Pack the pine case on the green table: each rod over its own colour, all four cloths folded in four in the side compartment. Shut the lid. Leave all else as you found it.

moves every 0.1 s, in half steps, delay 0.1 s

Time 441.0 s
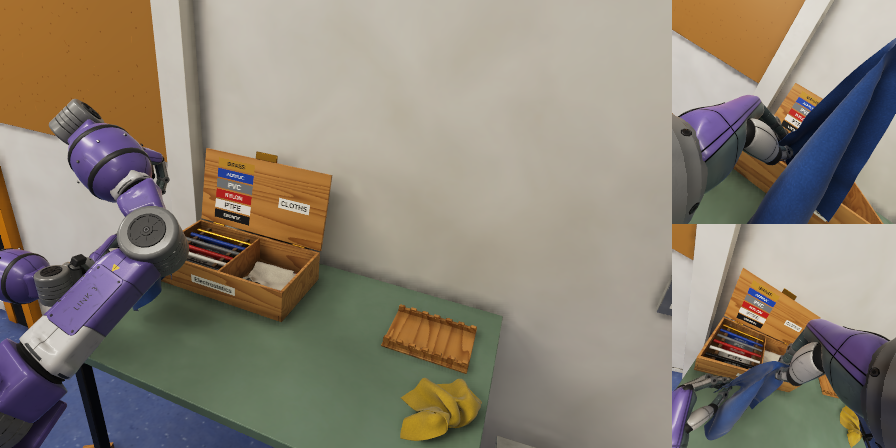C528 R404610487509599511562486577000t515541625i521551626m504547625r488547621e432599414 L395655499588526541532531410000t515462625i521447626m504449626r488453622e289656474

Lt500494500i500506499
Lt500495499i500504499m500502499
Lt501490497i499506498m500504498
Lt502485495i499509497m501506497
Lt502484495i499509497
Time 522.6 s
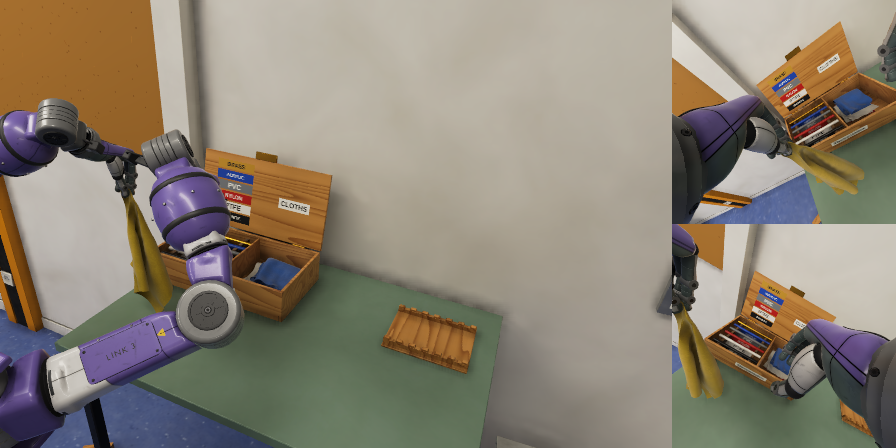C528 R432615473485597516536490593037t515521625i521573626m504573626r487573622e460617391 L388612494505599511464512408000t514458626i521448626m503451626r487452622e311604473

R526514479511514530500t500502500i500499500m500499500r500498500 L503488500502492499500
R519520479511514530500t501506499i500496499m500498499 L503490500502492499500
R513526482511516527500t500502500i500498500m500498500 L503490500502494499500
R509534482513516526500 L500492500500494500500
R503538482516516526500 L500494500501494502500
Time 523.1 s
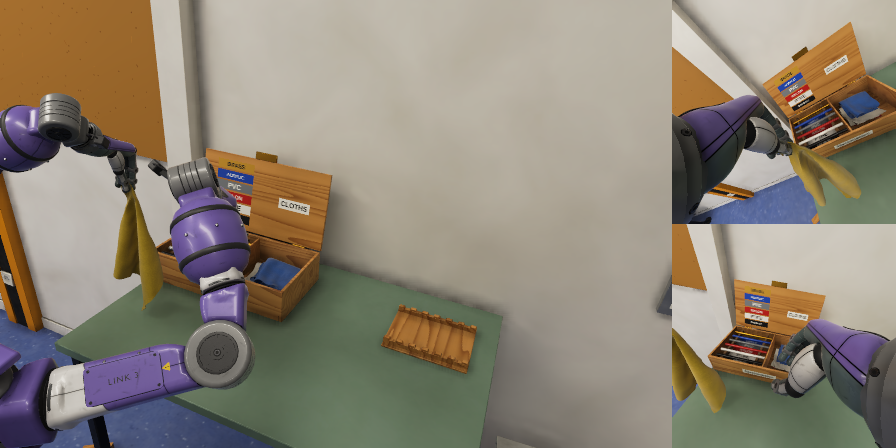C528 R437619468463588529551493586031t515525624i521570625m504571625r488571622e465626378 L389609494505599512470513406000t514458626i521448626m503451626r487452622e313601471

R499544483516516526500 L501494502503494500500
R496546483516514526500 L503492500502494499500
R496546483516514526500 L500494500500494500500
R496544483516516526500 L500494500500494500500
R496546483516516526500 L502494499500494500500
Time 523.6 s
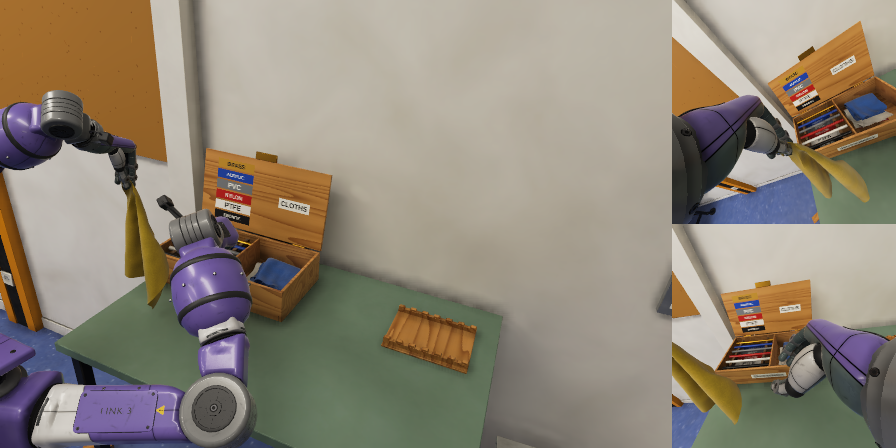C528 R437630464449572548564495577032t515523625i521571626m504571626r488571622e467635360 L389607495504599513475513404000t514458626i521448626m503451626r487452622e315600470

R496546483514514524500 L503492500502494499500
R496538485513512520500
R495526491510510515500 L500496500500496500500
R496514495
hold
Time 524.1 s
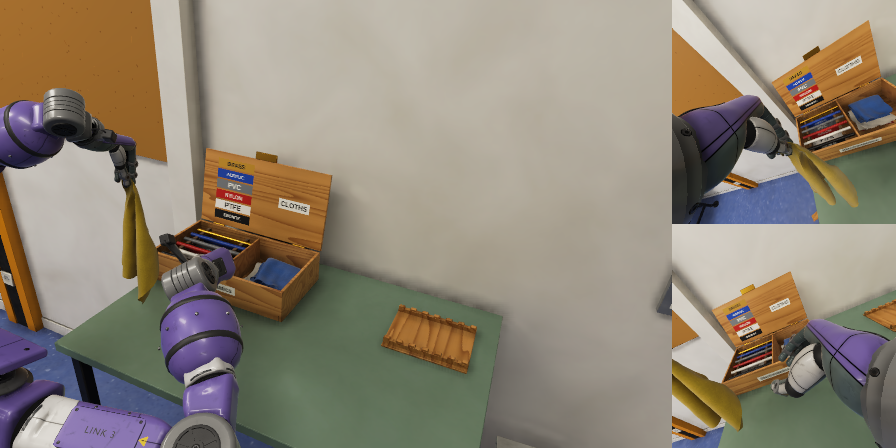C528 R435639461443554562574499568032t515523625i521571626m504571626r488571622e466637345 L390606495504599513480514403000t514458626i521448626m503451626r487452622e317598469

hold
hold
hold
hold
hold
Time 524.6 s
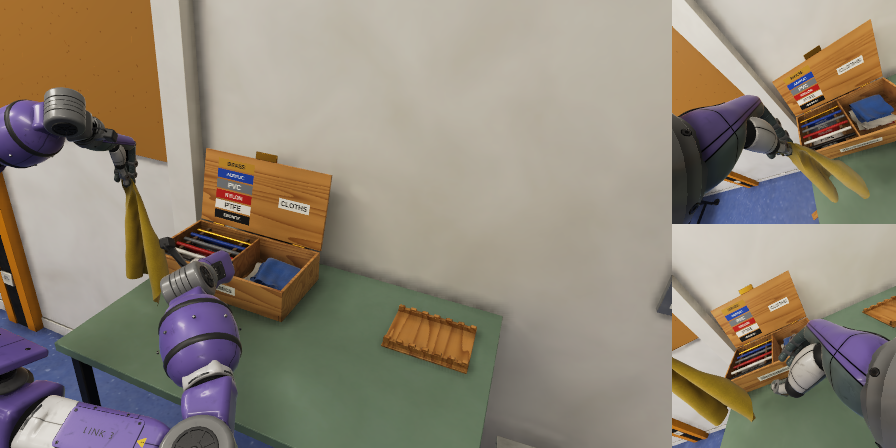C528 R435640461443553563574500567032t515523625i521571626m504571626r488571622e465637345 L390606495503599513480514403000t514458626i521448626m503451626r487452622e317598469

hold
hold
hold
hold
hold
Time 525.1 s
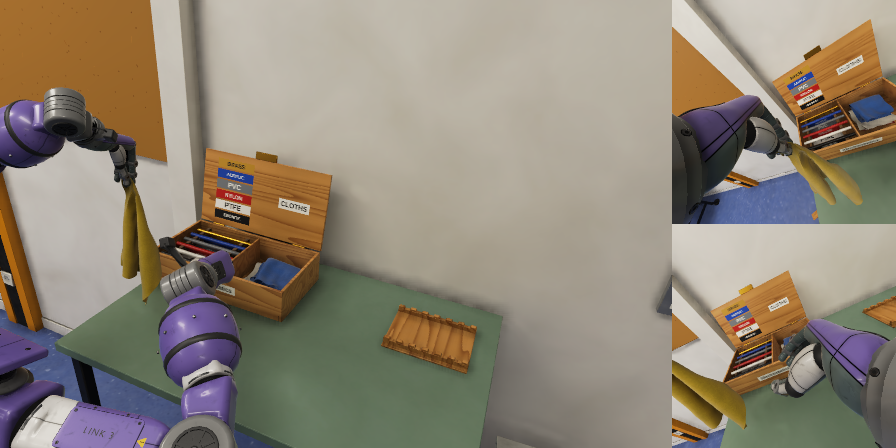C528 R435640461443553563574500567032t515523625i521571626m504571626r488571622e465637345 L390606495503599513480514403000t514458626i521448626m503451626r487452622e317598469

hold
hold
hold
hold
hold
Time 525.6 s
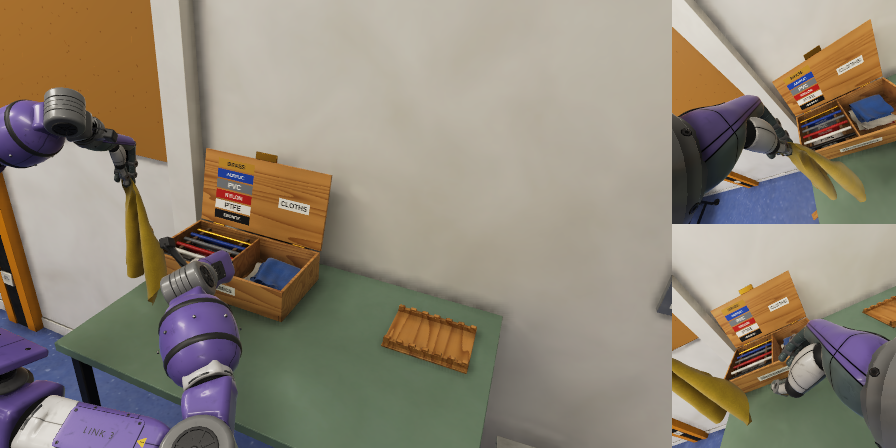C528 R435640461443553563574500567032t515523625i521571626m504571626r488571622e465637345 L390606495503599513480514403000t514458626i521448626m503451626r487452622e317598469

hold
hold
hold
hold
hold
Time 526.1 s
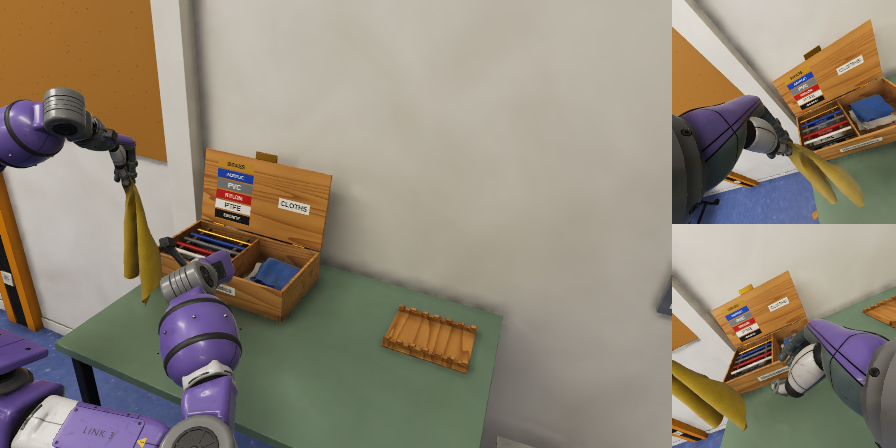C528 R435640461443553563574500567032t515523625i521571626m504571626r488571622e465637345 L390606495503599513480514403000t514458626i521448626m503451626r487452622e317598469

hold
hold
hold
hold
hold
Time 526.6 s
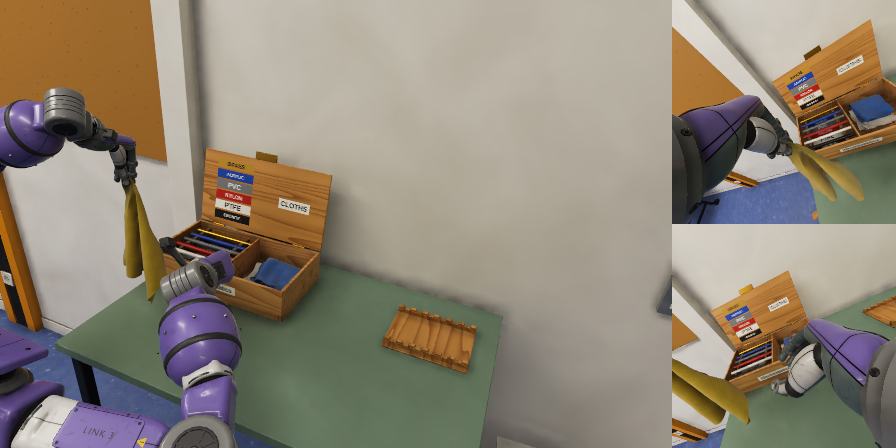C528 R435640461443553563574500567032t515523625i521571626m504571626r488571622e465637345 L390606495503599513480514403000t514458626i521448626m503451626r487452622e317598469

hold
hold
hold
hold
hold
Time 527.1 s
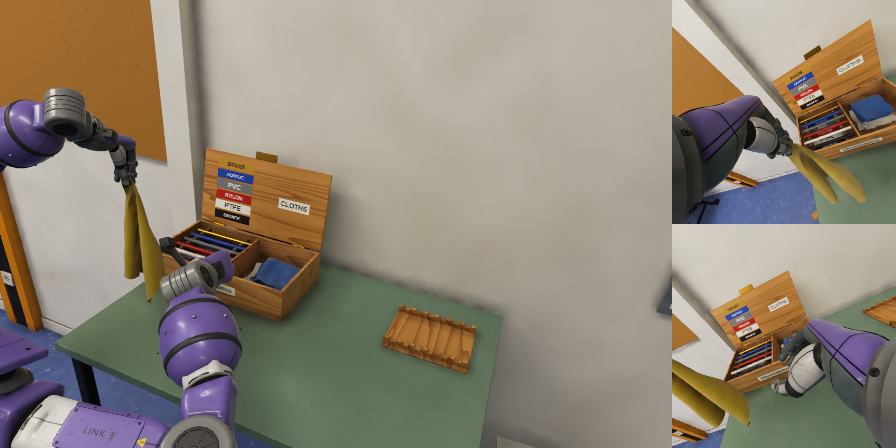C528 R435640461443553563574500567032t515523625i521571626m504571626r488571622e465637345 L390606495503599513480514403000t514458626i521448626m503451626r487452622e317598469

hold
hold
hold
hold
hold
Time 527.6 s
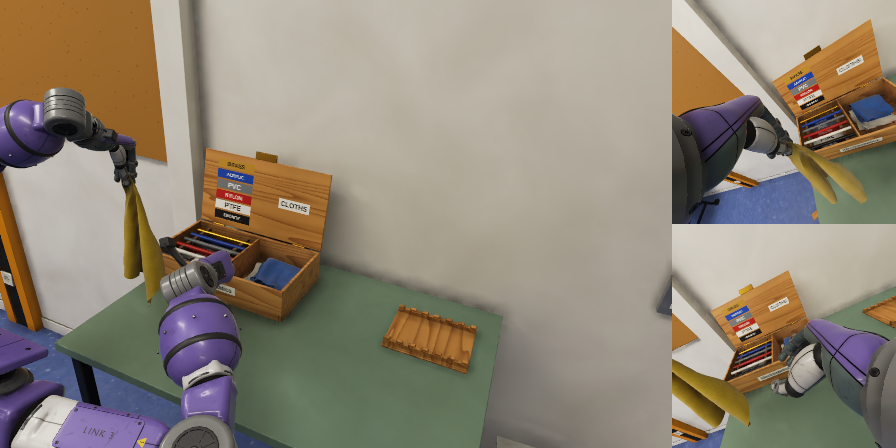C528 R435640461443553563574500567032t515523625i521571626m504571626r488571622e465637345 L390606495503599513480514403000t514458626i521448626m503451626r487452622e317598469

hold
hold
hold
hold
hold
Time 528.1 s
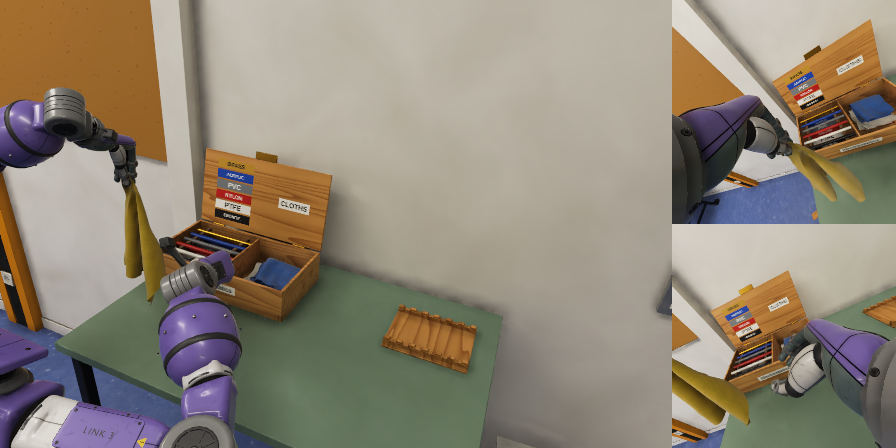C528 R435640461443553563574500567032t515523625i521571626m504571626r488571622e465637345 L390606495503599513480514403000t514458626i521448626m503451626r487452622e317598469

hold
hold
hold
hold
hold
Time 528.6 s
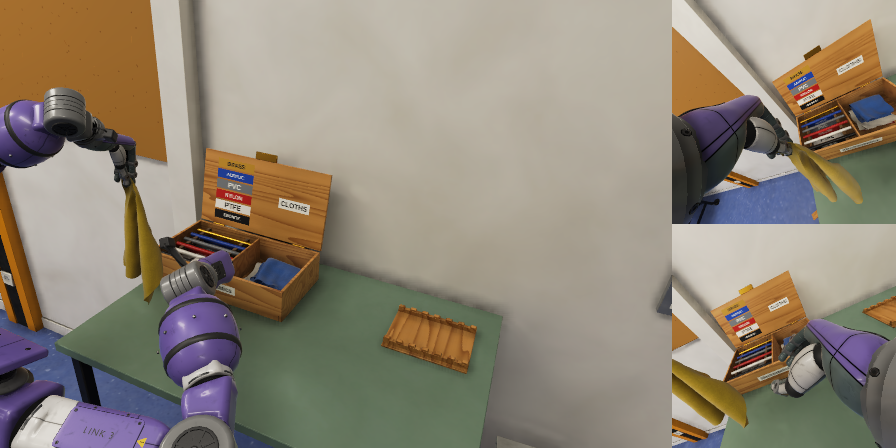C528 R435640461443553563574500567032t515523625i521571626m504571626r488571622e465637345 L390606495503599513480514403000t514458626i521448626m503451626r487452622e317598469

R500500500501498502500t500502500i500497500m500497500r500497500 L500500500500506500500
R498502501503496503500t500504499m500498499 L500500497501512502500
R495504504503496503500t501508498i500495499m500497499 L500500497500520500500
R495506504503494503500t500501500i500499500m500499500 L502500496500524500500
R494506505503492503500t500503500i500497499m500499500 L501500494500526500500
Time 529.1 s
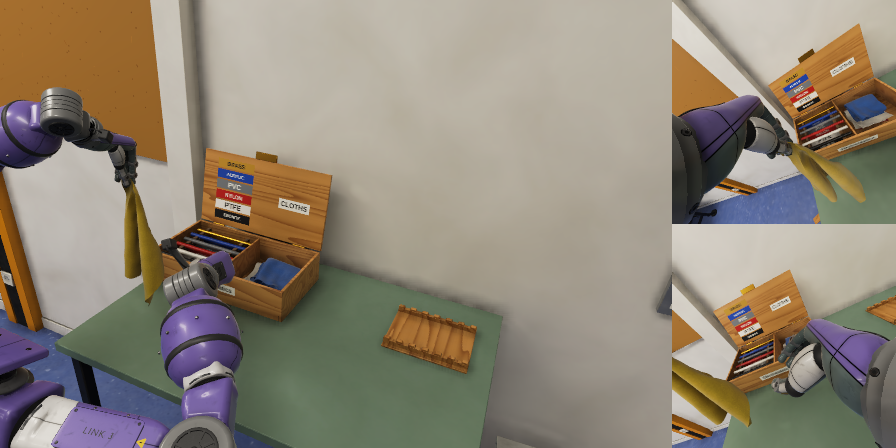C528 R435640461441551562573500569026t515527624i521567625m504568625r488568622e465637344 L390606494504599513472514405000t514458626i521448626m503451626r487452622e315599470

R497506505501494504500t499497501i500501500 L501500494500528500500
R495506507502494506500 L501500494500528500500
R494506505504492505500 L502500496500526500500
R494506505503492503500t500499500 L502500496498526501500
R495506504503494503500 L501500494498528501500e484506505
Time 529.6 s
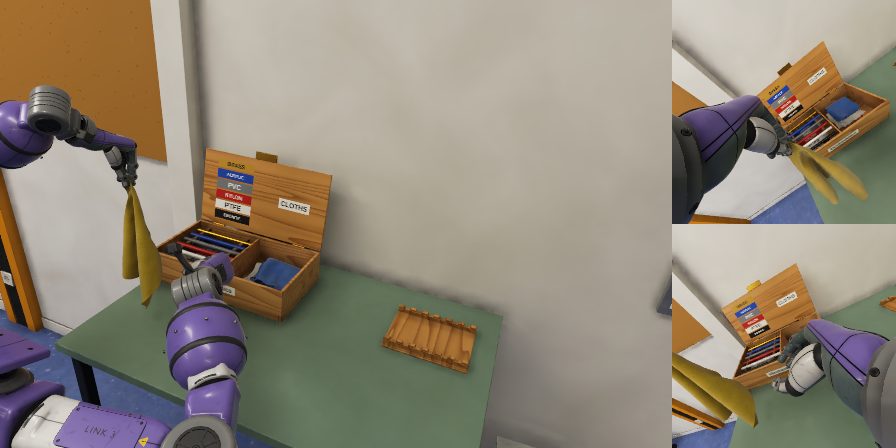C528 R433642462435548559568501574026t515526624i521567625m504567625r488568622e465638345 L390606493507599512449514415000t514458626i521448626m503451626r487452622e311603472

R495506504504494505500 L501500494500528500500
R495506504504494505500 L501500494500526500500
R495506507501492504500 L502500496500526500500
R495506507501492504500 L502500496500528500500
R494506505504494505500 L500500497498526501500
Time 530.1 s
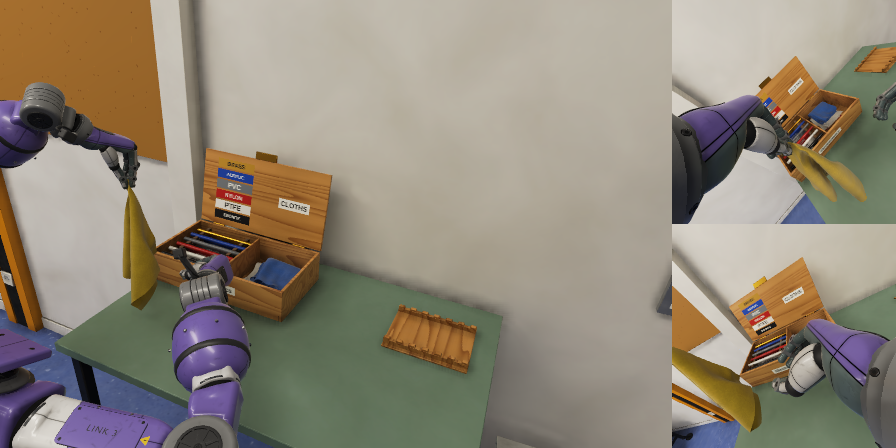C528 R431643463429544556563502578026t515526624i521567625m504567625r488568622e466639346 L391606491509599510429514431000t514458626i521448626m503451626r487452622e308605474

R494506505504494505500 L501500494498526501500
R494504505503492503500 L502500493500528500500
R494506505503492503500 L502500496500528500500
R494506505502494506500 L502500496498526501500
R497506505502494506500 L501500494500526500500
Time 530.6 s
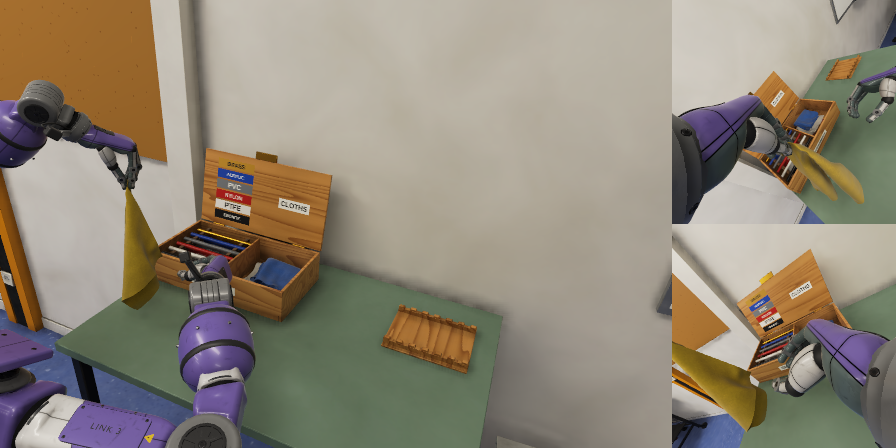C528 R429645465424540552557502582026t515526624i521567625m504567625r488568622e466640347 L391606490511599507414513451000t514458626i521448626m503451626r487452622e307609475

R495506504503494503500 L501500494500526500500
R494506505503492503500 L502500496500526500500
R494506505504492505500 L503500495498528501500
R497506505504494505500 L502500496498528501500
R494506505503494503500 L501500494500526500500
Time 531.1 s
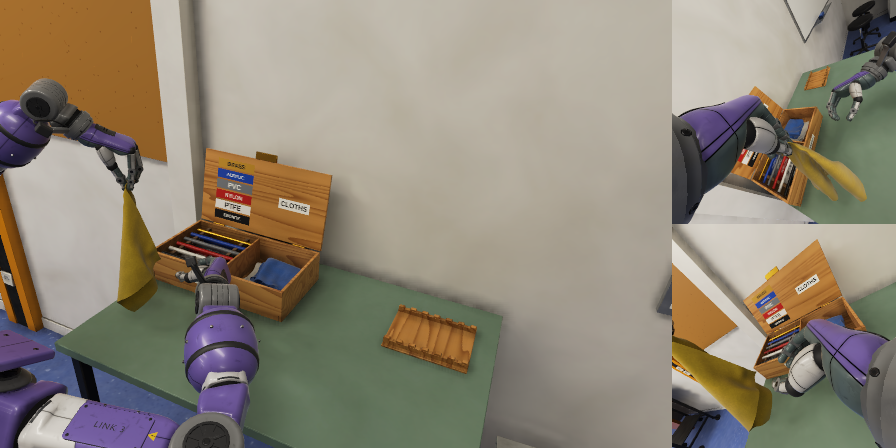C528 R428646466419535548552502586026t515526624i521567625m504567625r488568622e466642349 L391606488511599504404512474000t514458626i521448626m503451626r487452622e308611476

R494506505501492504500 L501500494500526500500
R494504505502492506500e502500509 L501500494500526500500
R494506505504494505500e501502507 L503500495500526500500e512498498
R495506504503494503500 L503500495500526500500
R495506504501494504500 L502498496501526502500
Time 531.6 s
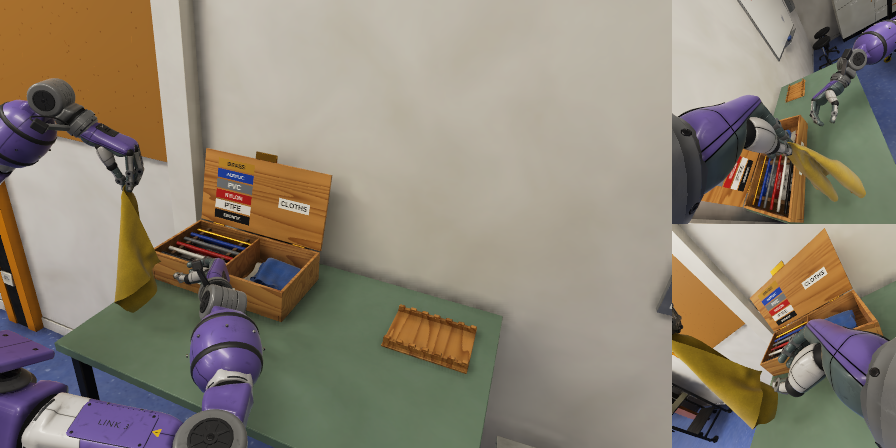C528 R426647467415530543546502589026t515526624i521567625m504567625r488568622e466643351 L392606487512599501401512499000t514458626i521448626m503451626r487452622e311612476

R495506507503494503500 L502500496500526503500
R494506505504492505500 L501500494498528501500
R494506505504492505500 L502502493500528500500
R494506505503494503500 L502500496500526500500
R494506505501494504500 L502500496498526501500
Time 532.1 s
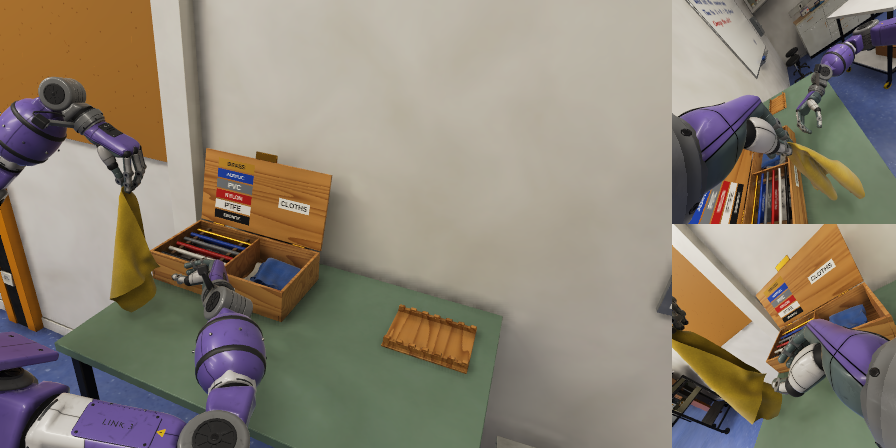C528 R424649468411526538540501592026t515526624i521567625m504567625r488568622e466647354 L392606485511599498404511524000t514458626i521448626m503451626r487452622e316612475

R495504507502492506500 L502500496501526502500
R495506507504492505500 L502500493501528502500e516486487
R494506505503494503500 L502500493500528500500
R494506505503494503500 L503500495498526501500e519476485
R494506505504492505500 L503500495500526503500
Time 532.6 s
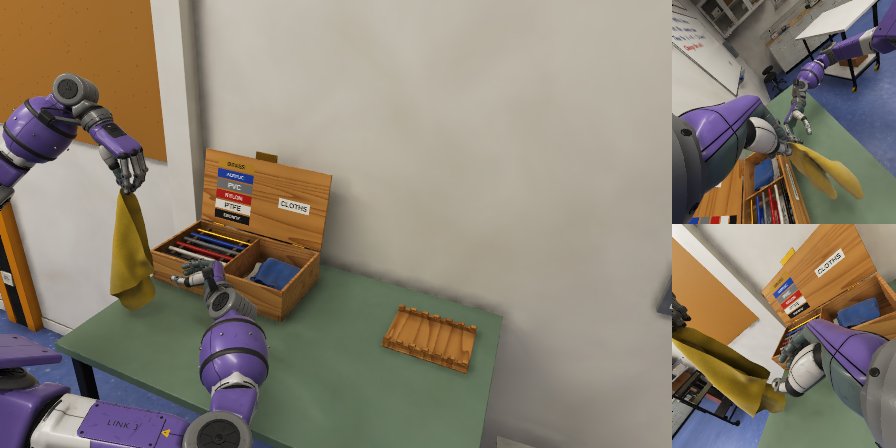C528 R423650470408522533534501594026t515526624i521567625m504567625r488568622e466651357 L393606484510599496413511547000t514458626i521448626m503451626r487452622e322609473

R494506505502492506500 L502500496501526502500
R494506505501494504500 L502500496500526500500
R495504504503496503500 L502500496500522500500
R497504503501496502500 L501500494500516500500
hold
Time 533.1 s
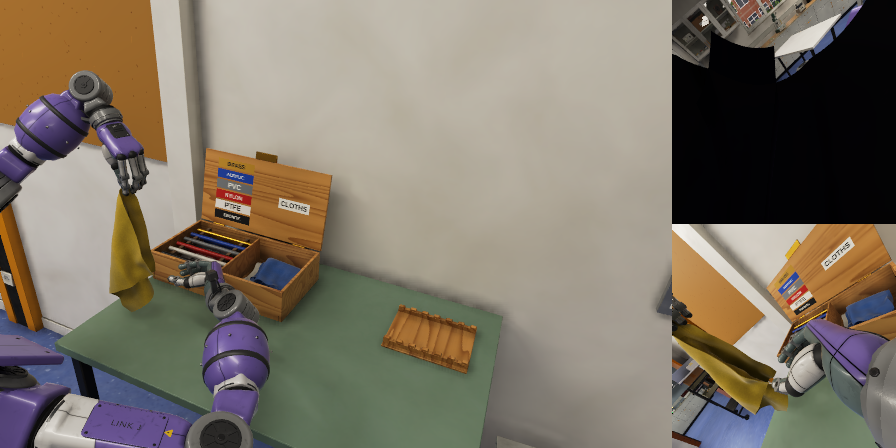C528 R421651471406518528528500596026t515526624i521567625m504567625r488568622e465655360 L393606482508599493426510566000t514458626i521448626m503451626r487452622e329605468

hold
hold
hold
hold
hold
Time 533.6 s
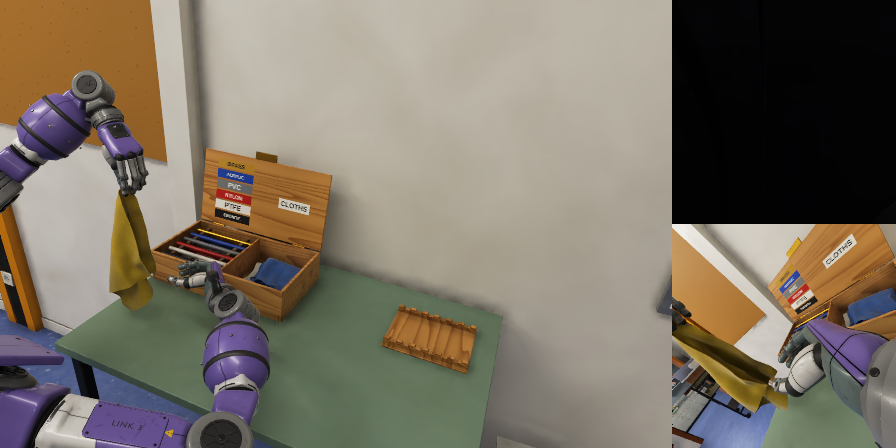C528 R421652471405518527527500596026t515526624i521567625m504567625r488568622e465655361 L393606482508599493428510569000t514458626i521448626m503451626r487452622e330604467

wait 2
R493498501502498496500
R486496501505498491500
R476494499509498485500
R470492498511496481500
R468492498509496480500
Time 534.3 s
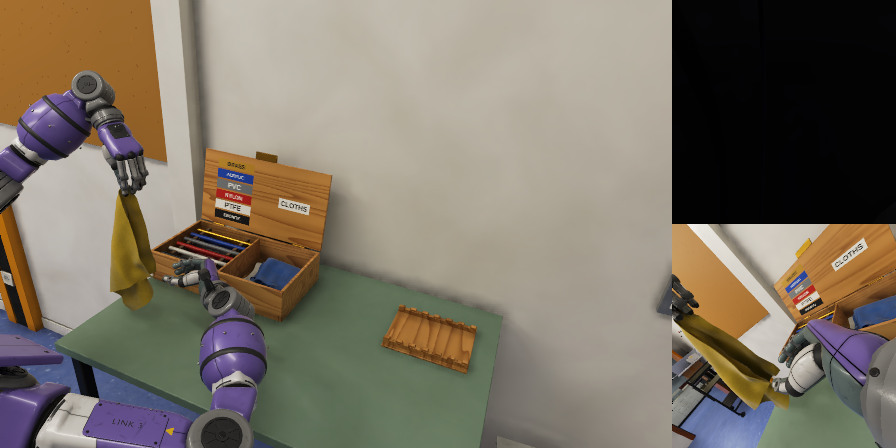C528 R417651471407524526525493597026t515526624i521567625m504567625r488568622e465655362 L393606482508599493428510569000t514458626i521448626m503451626r487452622e330604467

R467492501509496480500
R470496501507496484500
R471498503506498488500e502490512
R474502503505498493500e502490509
R478506505e500496510
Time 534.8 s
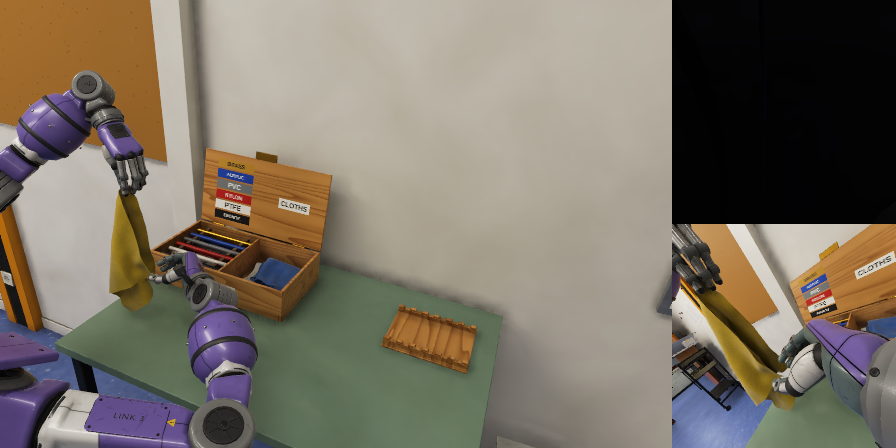C528 R409650471410536525521483596026t515526624i521567625m504567625r488568622e466652364 L393606482508599493428510569000t514458626i521448626m503451626r487452622e330604467

R478510505e498500514
R477510506e499502511
R478510508e500500510
R479510506e498502514
R481508505
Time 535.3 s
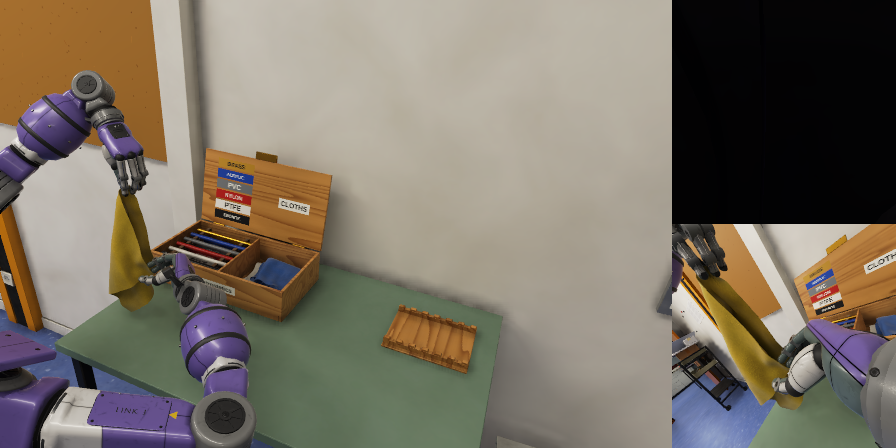C528 R403653473410536525520482596026t515526624i521567625m504567625r488568622e466652367 L393606482508599493428510569000t514458626i521448626m503451626r487452622e330604468

R479508506
R484506505
R488506504499500498500
R494502502
hold
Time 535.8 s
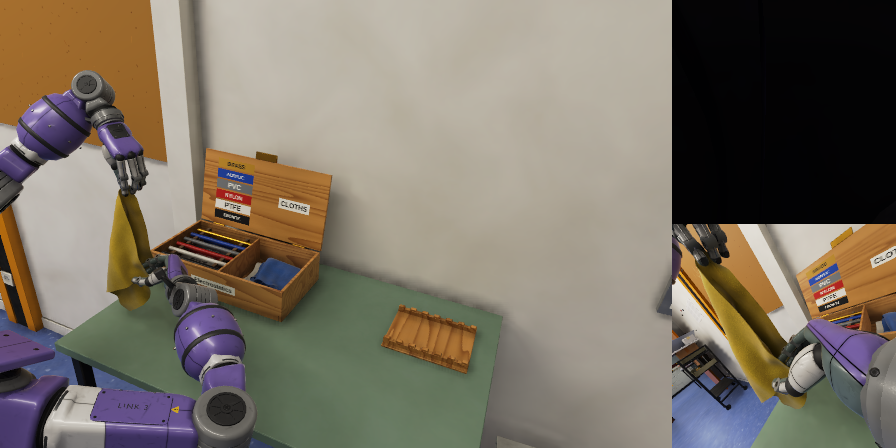C528 R399655474410537525520483596026t515526624i521567625m504567625r488568622e466652370 L393606482508599493428510569000t514458626i521448626m503451626r487452622e330604467

hold
hold
hold
hold
hold
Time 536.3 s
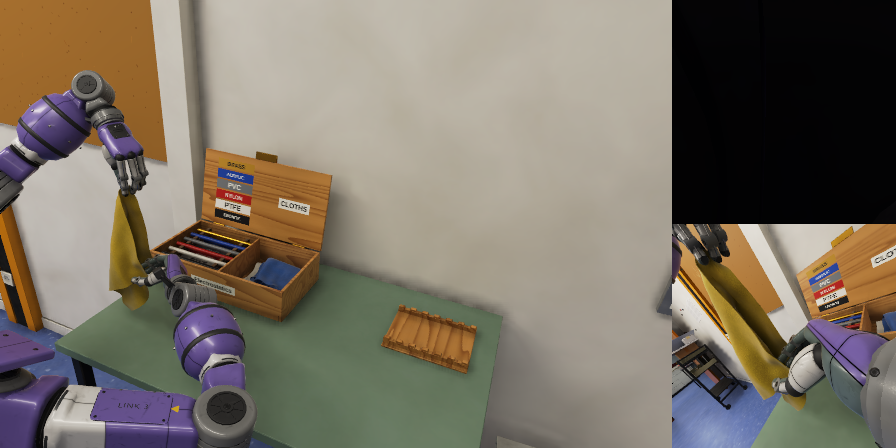C528 R399655474410537525520483596026t515526624i521567625m504567625r488568622e466652370 L393606482508599493428510569000t514458626i521448626m503451626r487452622e330604467

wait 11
Rt500501500r500499500
Rt500505500i500496500m500496500r500495500
Rr500495500
Rt500504500i500496500m500496500r500495500
Rt500504500i500496500m500496500r500495500
Ri500496500m500496500r500495500
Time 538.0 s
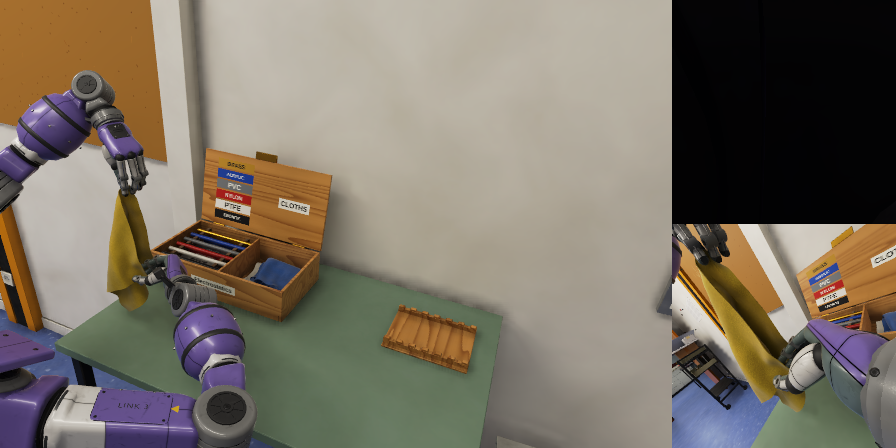C528 R399655474410537525520483596017t515531624i521563625m504563625r488562622e466652370 L393606482508599493428510569000t514458626i521448626m503451626r487452622e330604467

Rt500504500i500496500m500496500r500495500
Rt500504500i500496500m500496500r500495500
Rt500504500i500496500m500496500r500495500
Rt500504500i500496500m500496500r500494500
Rt500504500i500495500m500496500r500494500
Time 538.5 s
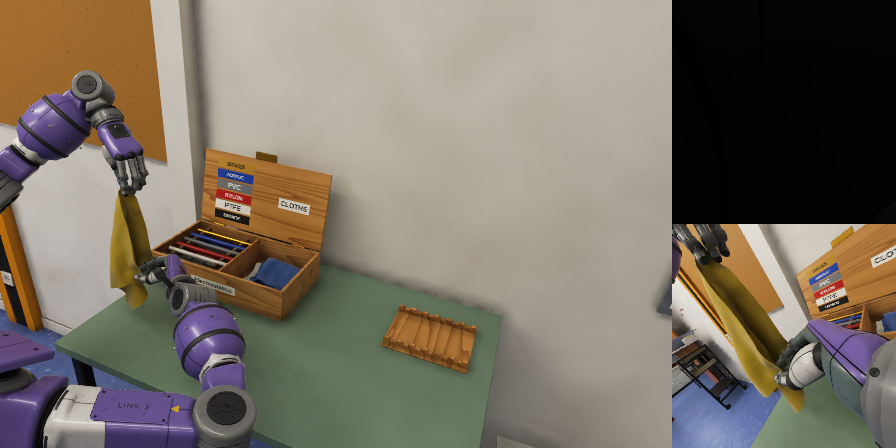C528 R399655474410537525520483596005t515537624i521557625m504557625r487554622e466652370 L393606482508599493428510569000t514458626i521448626m503451626r487452622e330604467

Rt500504500i500495500m500495500r500494500
Rt500504500i500495500m500495500
Rt500505500i500494499m500495500
Rt500507500i500494499m500495500
Rt500508499i500494498m500495500
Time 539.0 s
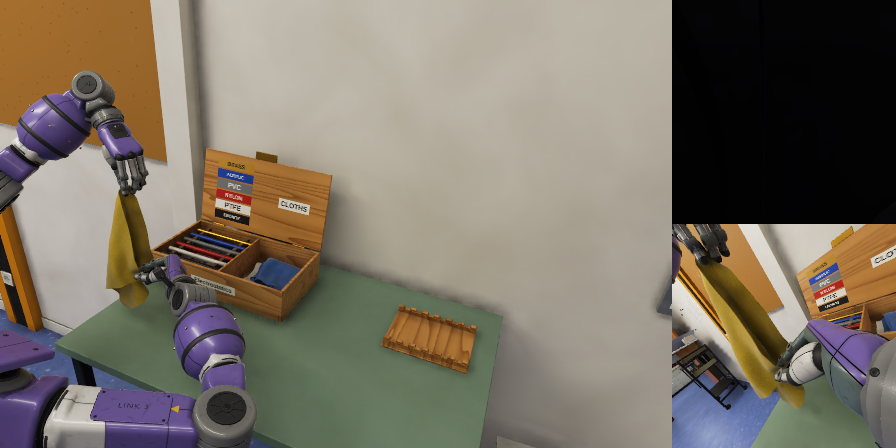C528 R399655474410537525520483596000t515539626i522553626m504551626r487548622e466652370 L393606482508599493428510569000t514458626i521448626m503451626r487452622e330604467

Rt501508497m500498498
Rt501513495i499492497m501496497
Rt502518494i498489496m501493497
Rm501493498
Ri498489496
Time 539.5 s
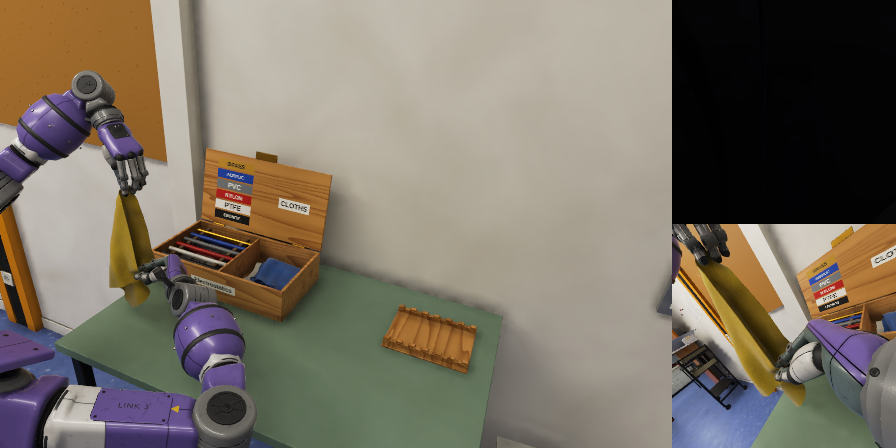C528 R399655474410537525520483596000t514539626i522551626m504549626r487547622e466652370 L393606482508599493428510569000t514458626i521448626m503451626r487452622e330604467

hold
hold
hold
hold
hold
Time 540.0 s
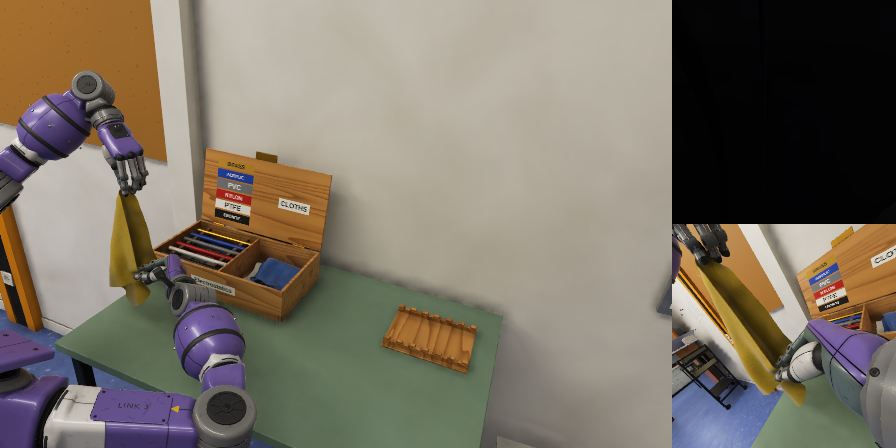C528 R399655474410537525520483596000t514539626i522551626m504549626r487547622e466652370 L393606482508599493428510569000t514458626i521448626m503451626r487452622e330604467

hold
hold
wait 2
R502500499 L498500501500498500500
R503498497499502496500 L497500503500492500500
R503494497497504493500 L493502503500486500500e467506516
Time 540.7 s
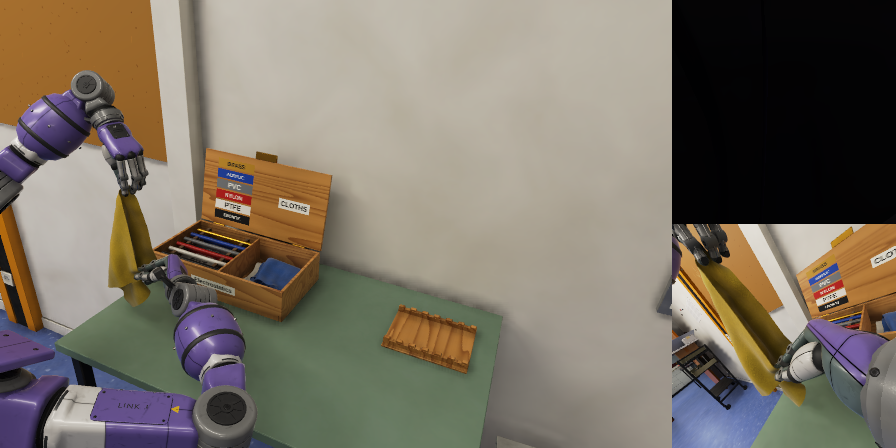C528 R399655474411537525520483596000t514539626i522551626m504549626r487547622e466652370 L393606482508599493427510568000t514458626i521448626m503451626r487452622e330604468

R503490497497504490500 L490504503500482500500e457508519
R502492496497502490500 L488504502500480500500
R503492495497502490500 L491504502500478500500
R505492496497502490500 L490504503499478498500
R505490496497502490500 L490504503499478498500
